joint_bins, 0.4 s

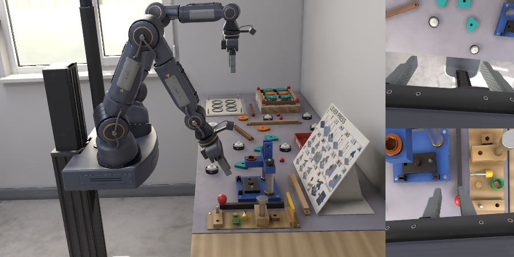R joints -18 29 -27 127 -5 -2 -5, 450 -219 145, 45 7 -89, 4 -100 -5, 28. L joints -12 23 0 70 -19 91 12, 496 219 411, 0 0 -100, 0 -100 0, 110. Torso joints 579. Base. Camera 406 -1514 772, -5 94 -34, 100 3 -5

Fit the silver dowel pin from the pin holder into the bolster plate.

251 136 170 169 29 12 112 65 128 128 128 128 128 128 128 255 128 128 128 128
